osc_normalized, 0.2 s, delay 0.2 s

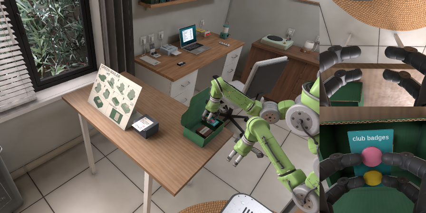R 517 -12 114, 0 0 -100, 2 100 0, 24, tips 19 -21 130, 18 19 131, -18 20 131, -18 -20 130. L 258 150 110, 13 0 -99, 0 100 0, 30, tips 19 23 131, 18 -23 131, -18 -23 131, -18 23 131. Base. Camera 89 960 953, 52 -60 -60, -72 -69 7

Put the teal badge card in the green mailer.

[0.006, 0.004, -0.234, 0.000, 0.000, 0.000, 0.86, 0.000, 0.000, 0.000, 0.000, 0.000, 0.000, 0.000, 0.000, 0.000, 0.000, 0.000, 0.000, 0.000, 0.000, 0.000, 0.000, 0.000, 0.000, 0.53, 0.000, 0.000, 0.000, 0.000, 0.000, 0.000, 0.000, 0.000, 0.000, 0.000, 0.000, 0.000, 0.000, 0.000, 0.000]
